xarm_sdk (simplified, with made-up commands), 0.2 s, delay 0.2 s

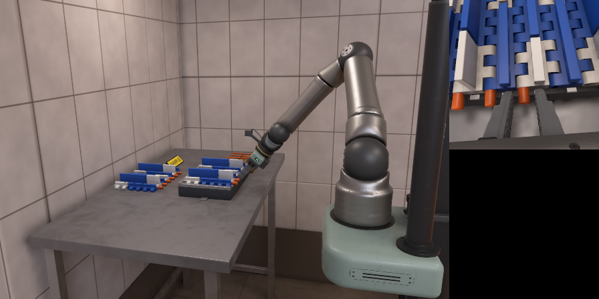R 445 -349 54, 64 -1 -77, -2 -100 0, 24. Base. Camera 149 1017 507, 25 -94 -24, -97 -25 -2
arm.set_servo_cartesian([445.1, -349.5, 54.4, -180.0, -39.8, -1.1])
arm.set_gripper_position(189)
base.move(0.0, 0.0, 0.0)

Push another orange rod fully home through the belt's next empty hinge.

arm.set_servo_cartesian([437.6, -354.7, 73.0, -180.0, -39.9, -1.1])
base.move(0.0, 0.1, 0.0)
